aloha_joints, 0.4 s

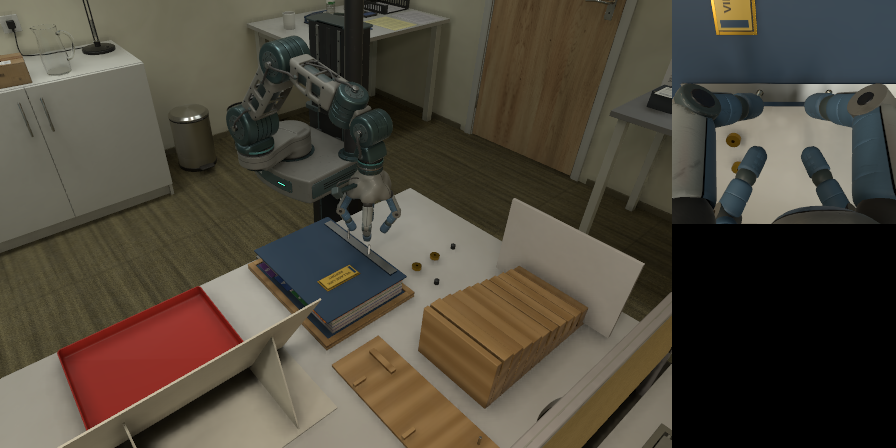R joints -15 -76 30 84 0 65 -127, 207 484 880, 0 1 -100, -78 -63 0, 57, tips 0 -38 157, 38 0 157, 0 38 157, -38 0 158. Torso joints 507. Base. Camera 929 1134 1597, -55 -59 -59, -72 69 -1
[-0.270, -1.331, 0.526, 1.474, 0.000, 1.134, -2.223, 0.36, 0.000, -0.038, 0.157, 0.038, 0.000, 0.157, 0.000, 0.038, 0.157, -0.038, 0.000, 0.158, 0.507, 0.000, 0.000, 0.000]

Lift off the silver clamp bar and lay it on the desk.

[-0.215, -1.346, 0.550, 1.540, 0.001, 1.048, -2.263, 0.36, 0.000, -0.038, 0.157, 0.038, 0.000, 0.157, 0.000, 0.038, 0.157, -0.038, 0.000, 0.158, 0.507, 0.000, 0.000, 0.000]
